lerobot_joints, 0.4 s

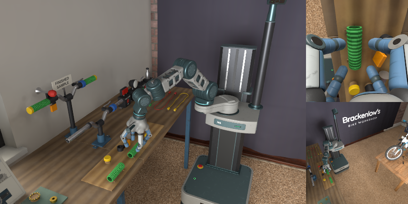R joints 43 -24 42 72 20 61 96, 618 -340 860, 0 -18 -98, -69 -71 13, 66, tips 0 -42 157, 43 0 158, 0 43 158, -42 0 158. Torso joints 515. Base. Camera 1513 204 1570, -81 -40 -42, -44 90 -2
{"j1.pos": 43.5, "j2.pos": -24.3, "j3.pos": 41.7, "j4.pos": 72.2, "j5.pos": 20.4, "j6.pos": 61.3, "j7.pos": 96.3, "grip.pos": 41, "thumb_x.pos": 0.0, "thumb_y.pos": -42.3, "thumb_z.pos": 157.3, "index_x.pos": 42.5, "index_y.pos": 0.0, "index_z.pos": 157.7, "middle_x.pos": 0.0, "middle_y.pos": 42.6, "middle_z.pos": 157.6, "ring_x.pos": -42.4, "ring_y.pos": 0.0, "ring_z.pos": 157.6, "t1.pos": 514.7, "forward.pos": 0.0, "left.pos": 0.0, "turn_left.pos": 0.0}

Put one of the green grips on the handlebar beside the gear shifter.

{"j1.pos": 44.3, "j2.pos": -24.5, "j3.pos": 43.4, "j4.pos": 74.9, "j5.pos": 16.8, "j6.pos": 57.0, "j7.pos": 99.0, "grip.pos": 41, "thumb_x.pos": 0.0, "thumb_y.pos": -42.4, "thumb_z.pos": 158.0, "index_x.pos": 42.2, "index_y.pos": 0.0, "index_z.pos": 157.7, "middle_x.pos": 0.0, "middle_y.pos": 42.2, "middle_z.pos": 157.5, "ring_x.pos": -42.5, "ring_y.pos": 0.0, "ring_z.pos": 157.6, "t1.pos": 514.7, "forward.pos": 0.1, "left.pos": 0.0, "turn_left.pos": 0.0}
